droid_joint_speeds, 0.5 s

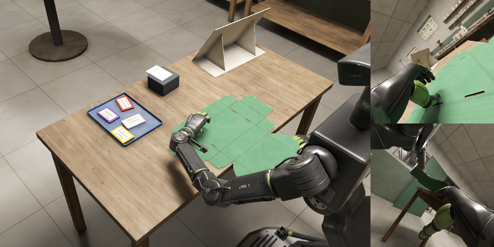R joints -13 38 -8 66 138 -92 -126, 248 -247 706, 15 83 -54, 10 53 84, 96, tips 15 -12 123, 21 106 124, 4 106 125, -13 107 122, -28 104 102. L joints 42 19 -38 58 116 -55 -87, 575 23 834, 19 -64 -75, -19 72 -67, 39, tips 15 -20 124, 21 -74 125, 4 -75 125, -12 -75 122, -27 -77 110. Torso joints 401. Base. Camera -135 913 1921, 49 -53 -69, -70 -71 5

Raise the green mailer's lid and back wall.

[-0.10, -0.16, -0.09, 0.39, -0.13, 0.38, 0.09, 0.00, 0.000, 0.000, 0.000, 0.000, 0.000, 0.000, 0.000, 0.000, 0.000, 0.000, 0.000, 0.000, 0.000, 0.000, 0.000, 0.00, 0.00, 0.00, 0.00, 0.00, 0.00, 0.00, 0.58, 0.000, 0.000, 0.000, 0.000, 0.000, 0.000, 0.000, 0.000, 0.000, 0.000, 0.000, 0.000, 0.000, 0.000, 0.000, -0.001, 0.000, 0.000, 0.000]
